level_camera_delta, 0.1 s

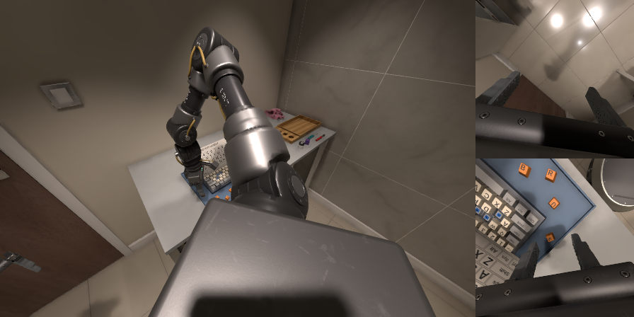R -157 540 459, 10 100 1, 10 0 -100, 55. L -567 500 86, 0 100 0, -28 0 -96, 110. Head -74 39. Camera 617, 0 63 77, 100 0 0

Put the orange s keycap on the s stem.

R499529513501481496470 L500500500500500500500
